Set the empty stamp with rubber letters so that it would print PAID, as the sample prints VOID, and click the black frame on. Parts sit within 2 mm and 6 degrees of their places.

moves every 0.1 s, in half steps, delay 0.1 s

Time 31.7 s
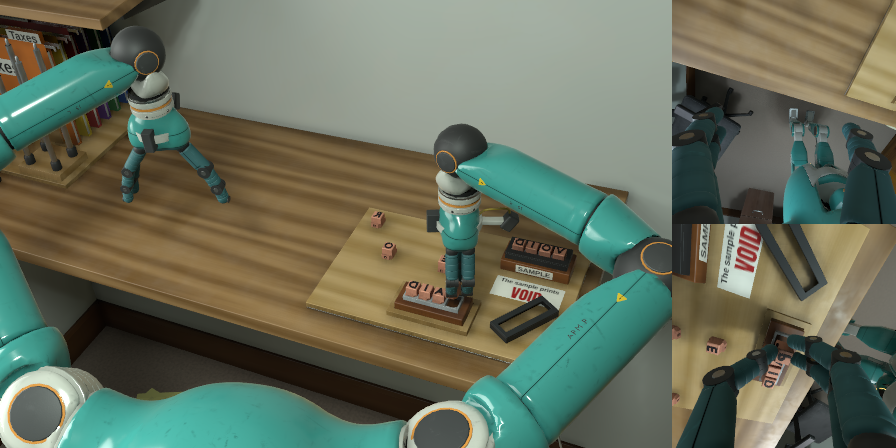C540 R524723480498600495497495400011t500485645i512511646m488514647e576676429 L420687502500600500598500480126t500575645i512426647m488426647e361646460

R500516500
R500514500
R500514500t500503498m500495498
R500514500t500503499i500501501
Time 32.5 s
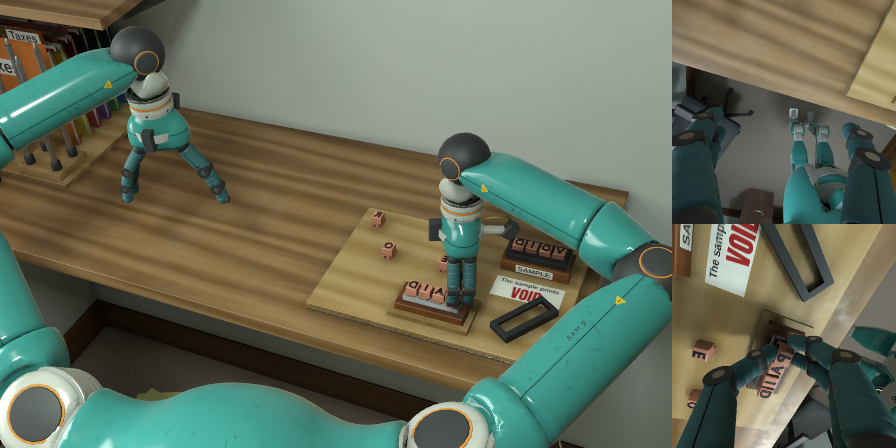C540 R524727479496600492500492400011t500485646i512512646m488514646e576678429 L420687502500600500598500480126t500575645i512426647m488426647e361646460

hold
R500506500t500506498
R500500500i500499500
R500492500t500506498
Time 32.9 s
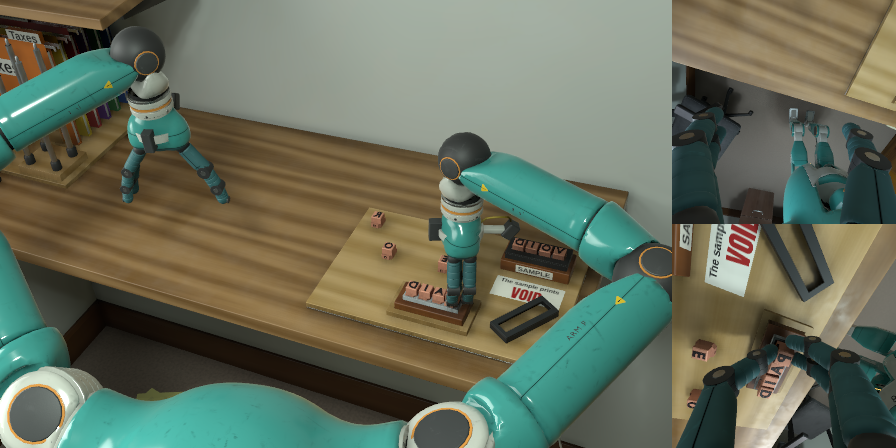C540 R524727479496600491500491400010t500485645i512510645m488514646e576678429 L420687502500600500598500480126t500575645i512426647m488426647e361646460

R500486500
R500484500t500503499i500501500m500494498
R500486500t500502499m500495498
R499490502t500501500i500502501
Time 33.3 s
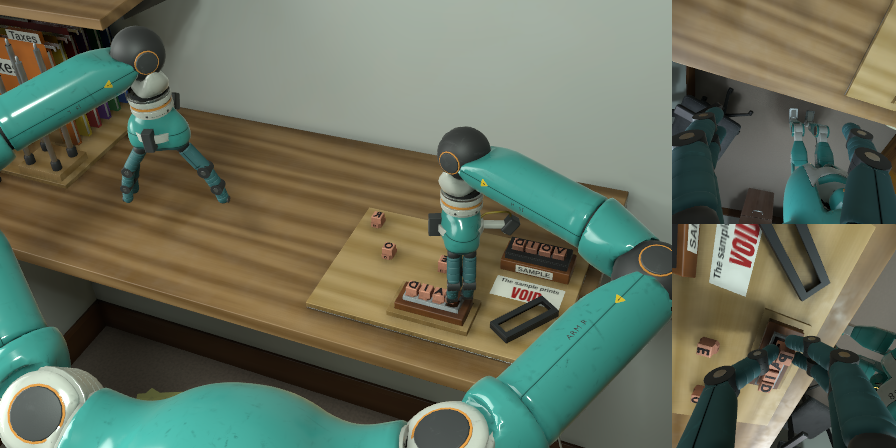C540 R524725479496600491499491400009t500486645i512510645m488515647e576678429 L420687502500600500598500480126t500575645i512426647m488426647e361646460

Ri500502501
Rm500496499
hold
Rt500502499i500501500
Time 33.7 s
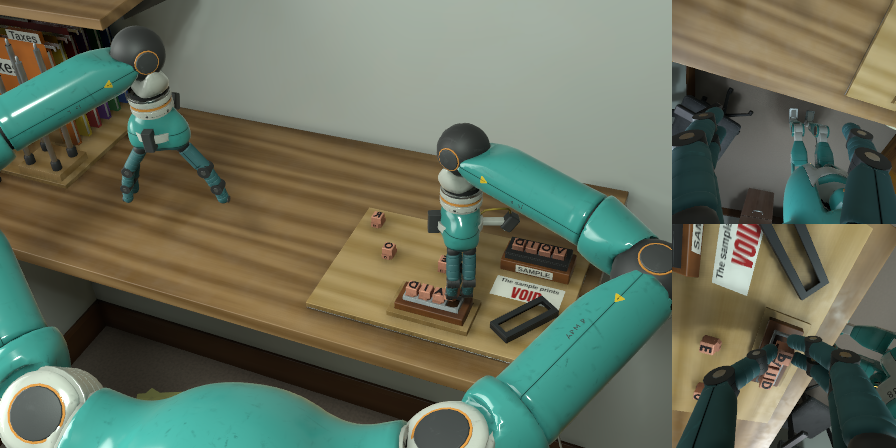C540 R524724480496600492499491400011t500485646i512511646m488514647e575677429 L420687502500600500598500480126t500575645i512426647m488426647e361646460

Rm500497499
Ri500501500
hold
R501502498
R501504498505504497500m500496498
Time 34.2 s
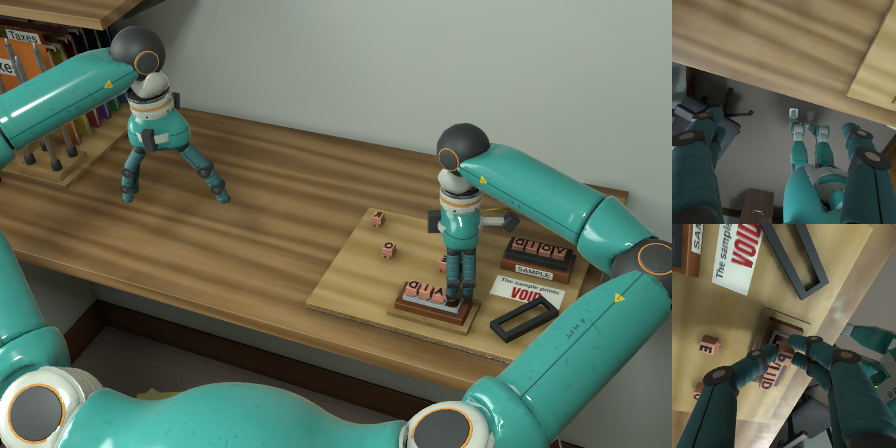C540 R524724480496600492500492400012t500485646i512512646m488514647e575677429 L420687502500600500598500480126t500575645i512426647m488426647e361646460

R501506498511506494500t500503499i500499500m500495498e506488487
R501510498 Le501496496
R501512498t500504499
R500512500
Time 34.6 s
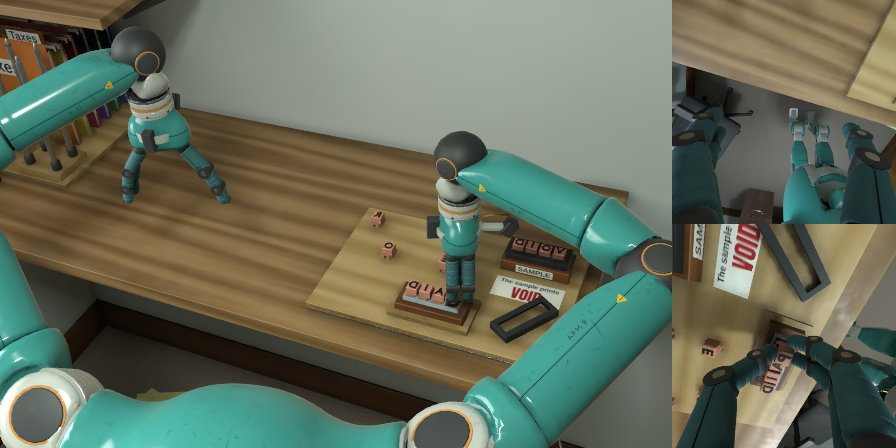C540 R524725479499600496497496400012t500485646i512512646m488514647e576676428 L420688502499600500598500480126t500575645i512426647m488426647e361646460

R500516500500500500500
R500512500t500503499m500496499
R500512500t500502499
R500508500i500501500
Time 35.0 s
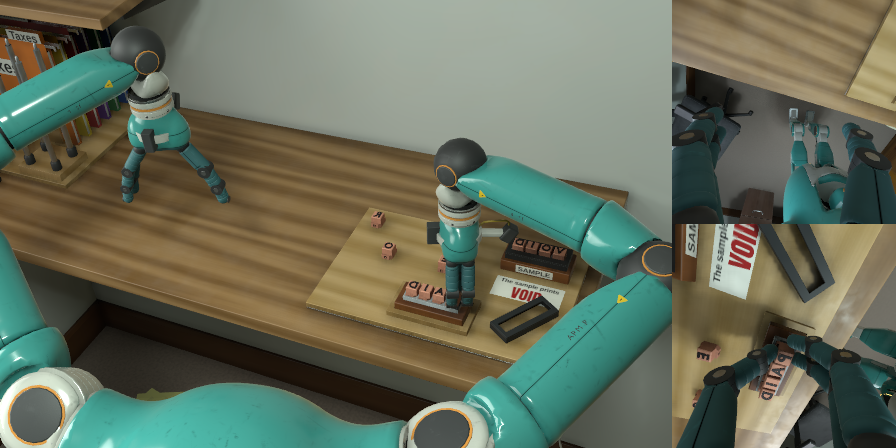C540 R524728479499600497497497400011t500485646i512512646m488514647e576677428 L420687502500600500598500480126t500575645i512426647m488426647e361645459

Rt500501500m500496499
R500504500
Rt500503499i500499500m500495498
Rm500494498
Ri500499500m500495498
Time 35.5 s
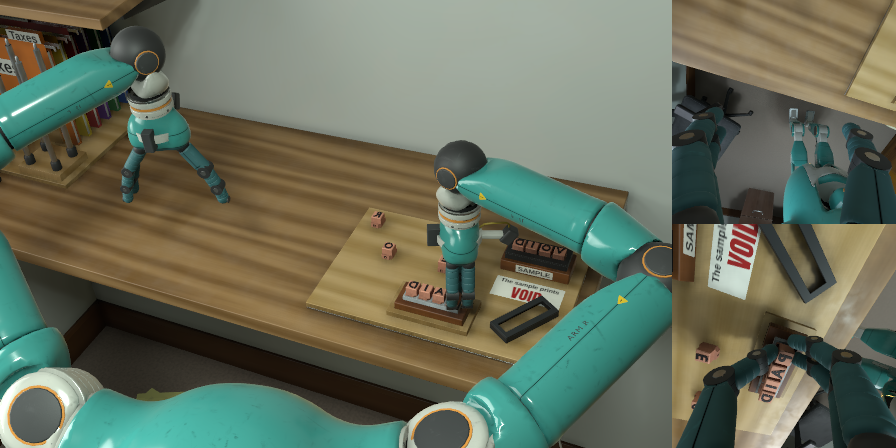C540 R524729479499600497497497400011t500485645i512512646m488515647e577677427 L420687502500600500598500480126t500575645i512426647m488426647e361645459

Rt500502500m500497499
Rt500501500m500499500
R500506500t500499500i500501500m500501500
Rt500497500i500503500m500502500
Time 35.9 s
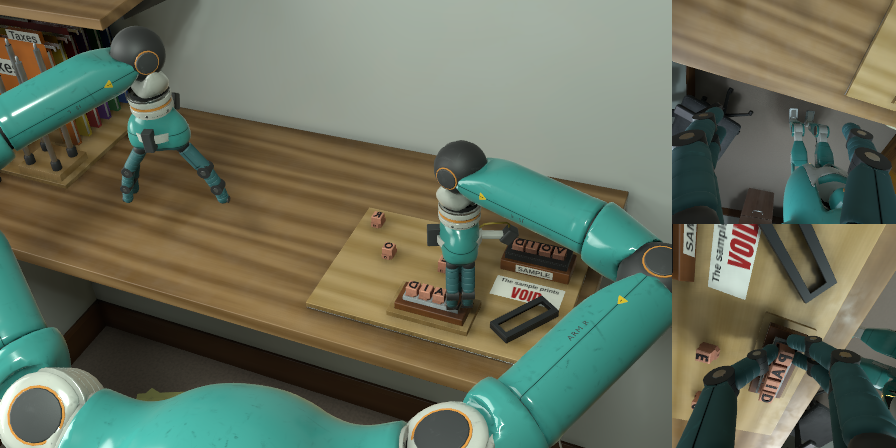C540 R524729479499600497497497400011t500485645i512511646m488515647e577677427 L420687502500600500598500480126t500575645i512426647m488426647e361645459

R500502500t500496500i500505500m500503500
R500494500t500494500i500506500m500505500
R501484498t500487500i500513500m500514500
R508468497500498500500t500481500i500520500m500520499
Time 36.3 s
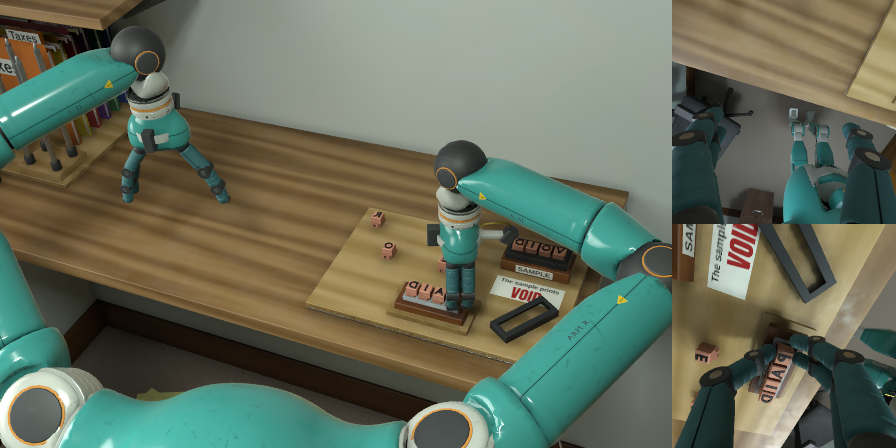C540 R524728479499600497497497400018t500482645i512515646m488517647e576677428 L420687502500600500598500480126t500575645i512426647m488426647e361645459

R520456496500492500500t500483500i500519500
R543464490501476498500
R570480484501458498500i500506500m500504500
R582492481501448498500
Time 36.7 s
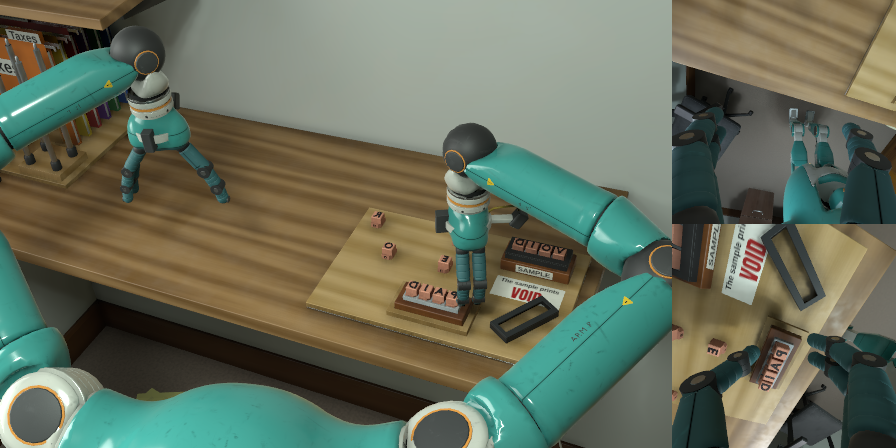C540 R529721478499600497505497400055t500463645i512535646m488536646e578674424 L420687502500600500598500480126t500575645i512426647m488426647e361645459

R582502481501446498500
R567520484501454498500
R547534488501466498500
R524534494500480500500
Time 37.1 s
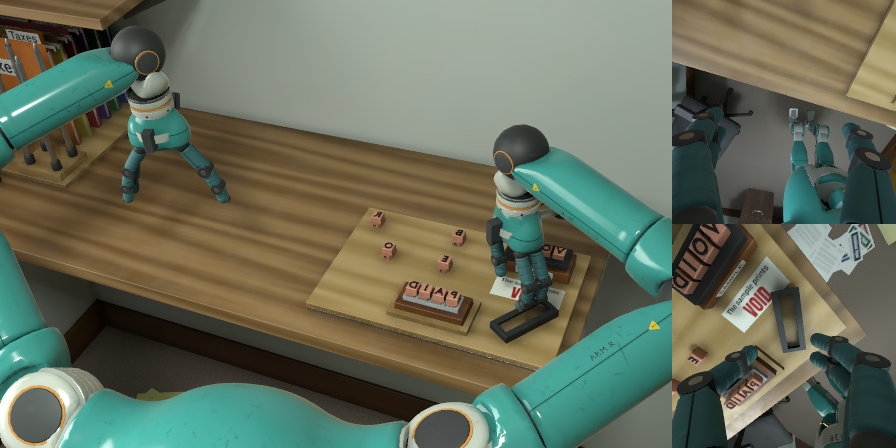C540 R544721475501600498538498407058t500462645i512537646m488537646e584676413 L420687502500600500598500480126t500575645i512426647m488426647e361645459

R508526499
R503514500
hold
hold
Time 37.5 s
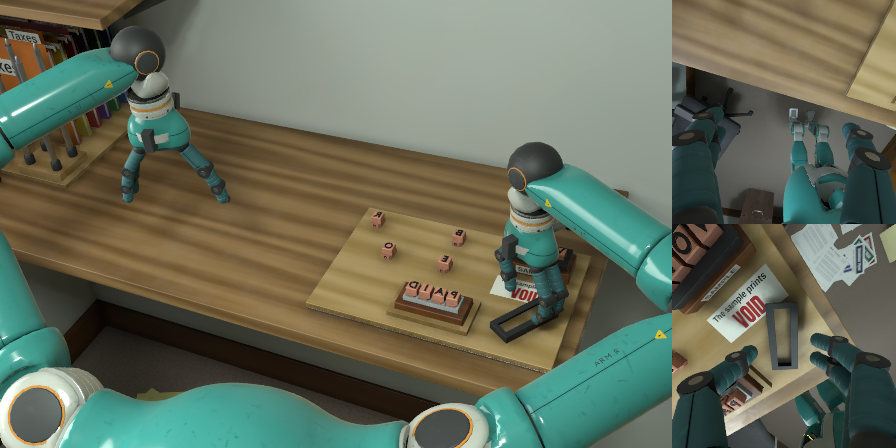C540 R549727474501600498549498413058t500462645i512537646m488537646e586677411 L420687502500600500598500480126t500575645i512426647m488426647e361645459

hold
hold
R497526500501502498500t500505500i500495500m500495500
R497548500
R498542499t500505500m500495500
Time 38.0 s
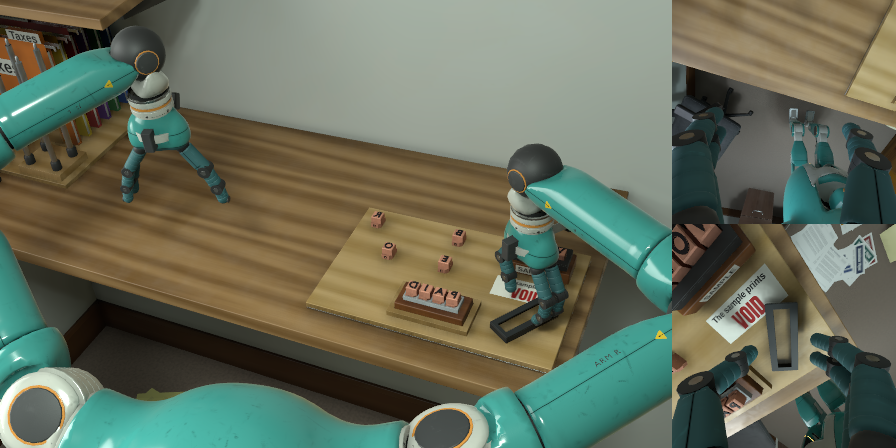C540 R549729474501600498548498413057t500463645i512536646m488536646e586678410 L420687502500600500598500480126t500575645i512426647m488426647e361645459

R500522500t500505500i500495500m500495500
R500510500t500505500i500495500m500495500
Rt500505500m500495500
Rt500505500i500495500m500495500
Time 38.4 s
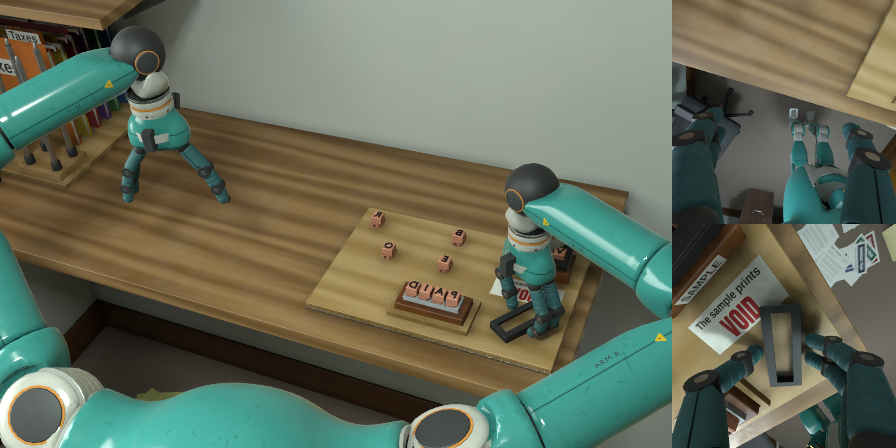C540 R549735473502600498548498412044t500469645i512530646m488530646e587680410 L420687502500600500598500480126t500575645i512426647m488426647e361645459

R500498500t500505500i500496500m500495500
R500482500t500499500i500496500m500500501
R499462502500502500500t500507498i500496499m500495499
R493440502500512500500t500521493i500485496m500484495
